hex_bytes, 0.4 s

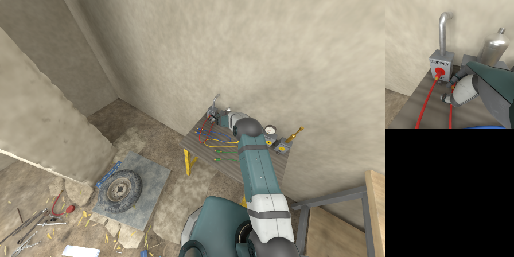R 156 797 700, -50 82 29, 63 11 77, 9, tips 15 30 124, 15 64 126, 6 44 74. Base. Camera 856, 0 79 61, 100 0 0

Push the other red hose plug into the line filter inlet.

7EB7FE7FB7B444D289E6C800800800800800800800800800800800800
